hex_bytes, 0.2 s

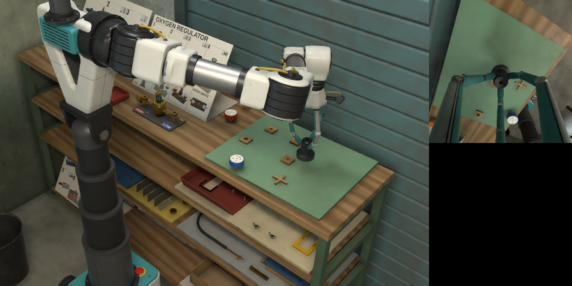R 302 999 1384, 0 100 0, -71 0 -71, 30, tips 0 -20 199, 19 12 199, -19 11 199. Base. Camera 1971, 0 59 81, 100 -1 0

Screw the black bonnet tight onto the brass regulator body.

5A985B7B08068126C2E9A800800800800800800800800800800800800
